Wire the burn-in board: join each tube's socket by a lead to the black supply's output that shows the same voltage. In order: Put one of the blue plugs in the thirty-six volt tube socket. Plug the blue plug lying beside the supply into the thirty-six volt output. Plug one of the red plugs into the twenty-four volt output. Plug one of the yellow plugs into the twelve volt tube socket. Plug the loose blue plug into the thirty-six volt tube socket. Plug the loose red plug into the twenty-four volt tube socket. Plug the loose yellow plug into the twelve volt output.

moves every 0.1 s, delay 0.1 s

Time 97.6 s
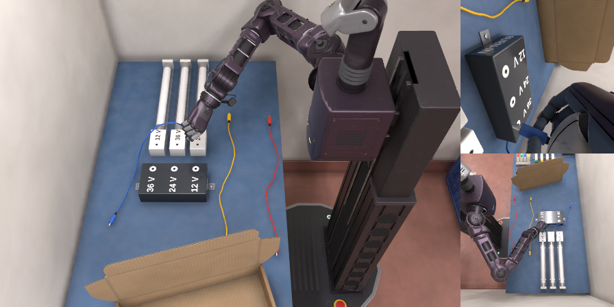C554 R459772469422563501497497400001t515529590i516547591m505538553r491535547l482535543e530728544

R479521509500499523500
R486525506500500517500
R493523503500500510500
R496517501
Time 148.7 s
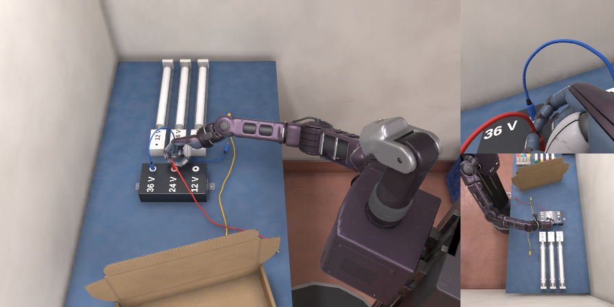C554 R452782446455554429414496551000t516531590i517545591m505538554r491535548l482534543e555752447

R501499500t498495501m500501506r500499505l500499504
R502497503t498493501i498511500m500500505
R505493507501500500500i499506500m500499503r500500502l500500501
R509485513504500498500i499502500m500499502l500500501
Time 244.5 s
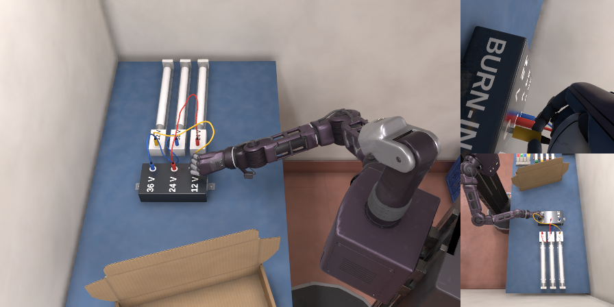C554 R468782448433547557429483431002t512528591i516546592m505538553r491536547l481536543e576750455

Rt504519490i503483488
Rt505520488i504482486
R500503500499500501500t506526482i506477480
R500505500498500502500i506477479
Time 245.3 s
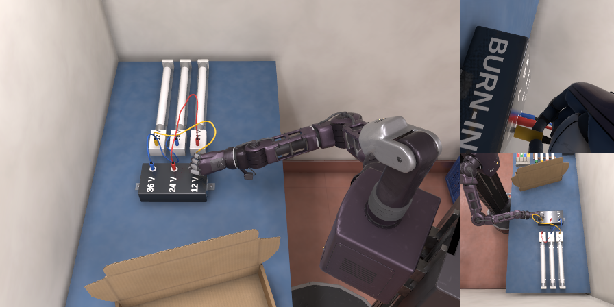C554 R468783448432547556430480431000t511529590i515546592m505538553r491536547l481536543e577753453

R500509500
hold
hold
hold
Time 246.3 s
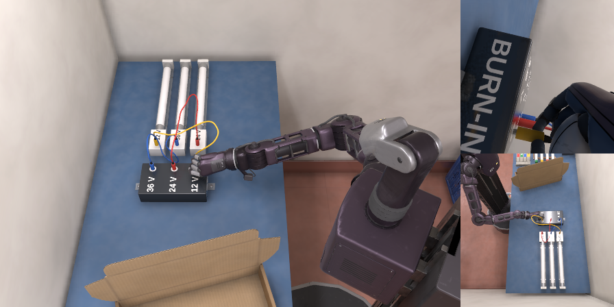C554 R468783448431546555431478431000t510530590i515547592m505538553r491536547l481536543e578754452

R499509501
R500508500
hold
hold
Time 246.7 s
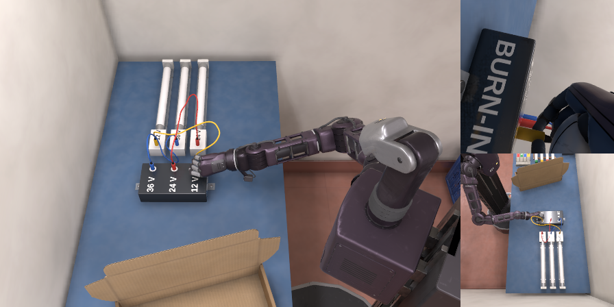C554 R468784448430546555431477432000t509530590i516547592m505538553r491536547l481536543e578755451

R500503500t509524483
R500500499500500500500t507517490i504483487m500500502r500500501l500500501
R500499499t505503498i500499496m500499506r501498505l501498504
R500499499t504492500i498511499m500500507
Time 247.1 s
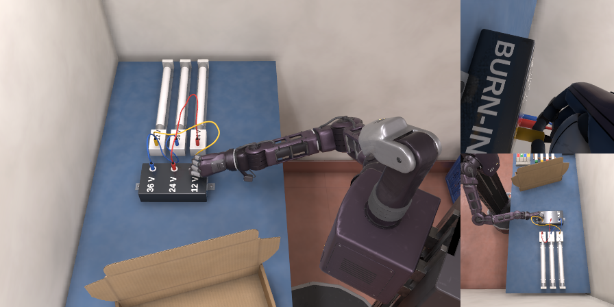C554 R468784448430546555431477432000t510529590i516547592m505537554r491536548l481535543e578755451

R503497497t504491501i498512500m500499507r500498506l501498505
R506494493t503490501i498511500
R509489486t501496500i500504500m500500502l500500503
R510485479t499494500i499505500r500500501e506495504
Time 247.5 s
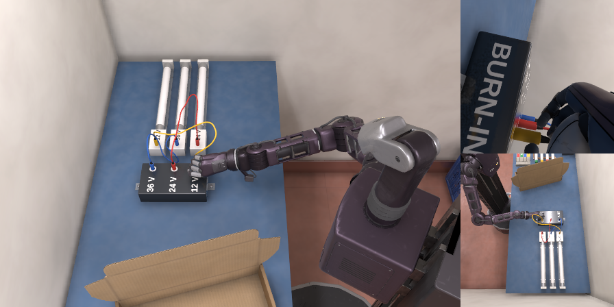C554 R469783447430546555431477432016t515520591i514559591m505536562r492533554l482533549e580754452

R504482468t498487504i499514505r500500501l500500501e497498502
R495480460t498487505e486502498
R485480450t499491503e473508491
R480480446e464511485
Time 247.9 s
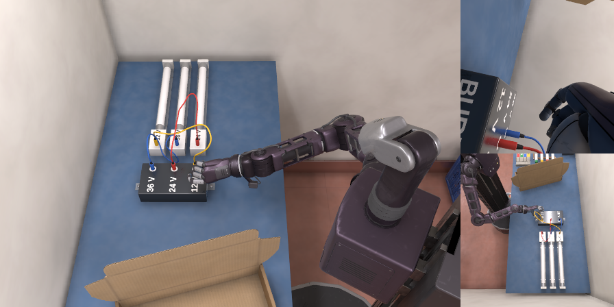C554 R470776434430546555431477432035t513507595i513572596m505537562r492533555l482533550e576755451

R478481445e460513480
R479482449e461511478
R484486459e469508480
R489490472e478504486
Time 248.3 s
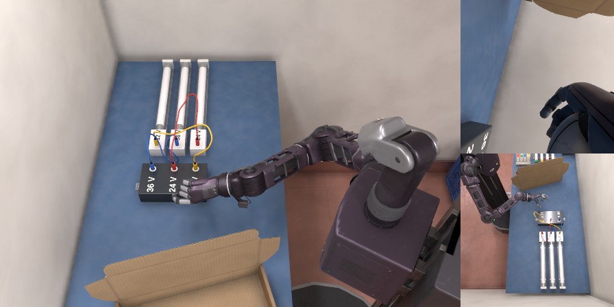C554 R461768414430546555431477432037t513505595i513573596m505537562r492533555l482533550e561759443

R495495485
hold
hold
hold
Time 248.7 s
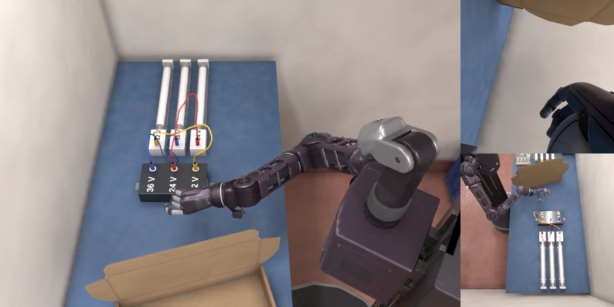C554 R459767409430546555431477432037t513505595i513573596m505537562r492533555l482533550e558760441

hold
hold
hold
hold
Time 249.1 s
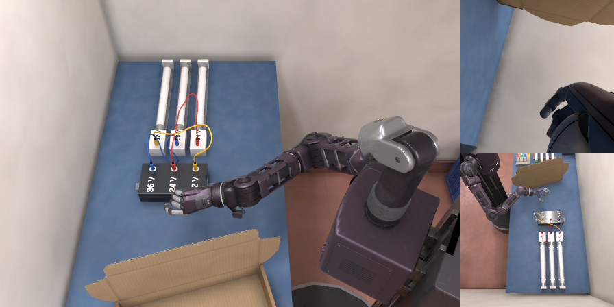C554 R459767409430546555431477432037t513505595i513573596m505537562r492533555l482533550e558760441

hold
hold
hold
hold
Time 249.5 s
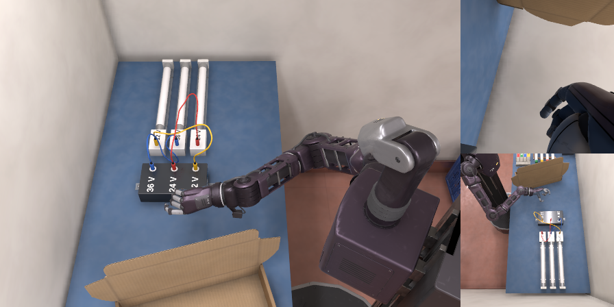C554 R459767409430546555431477432037t513505595i513573596m505537562r492533555l482533550e558760442

done
